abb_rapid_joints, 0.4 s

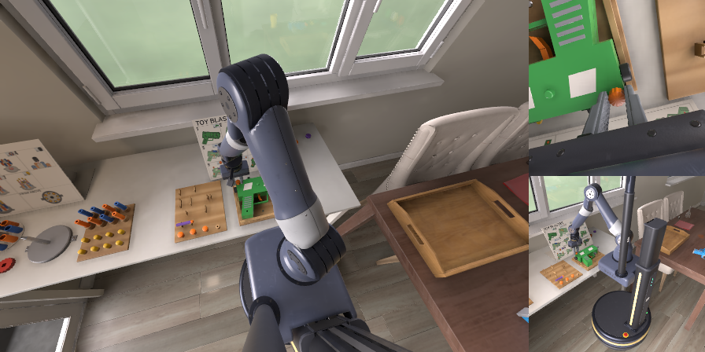R joints -24 45 101 0 34 -158, 428 164 826, 1 0 -100, -3 100 0, 23. Torso joints 507. Base. Head -13 58. Camera 8 139 1519, 52 -12 -85, -23 -97 0
MoveAbsJ [-24.0,44.5,100.9,0.0,34.0,-157.7], vmax, fine, tool0;
g_MoveTo 22.6;
Set_torso [507.5];
Set_base [0.0,0.0,0.0];
Set_head [-13.1,58.0];

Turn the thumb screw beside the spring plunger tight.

MoveAbsJ [-24.0,44.5,100.8,-0.1,34.1,-160.0], vmax, fine, tool0;
g_MoveTo 12.0;
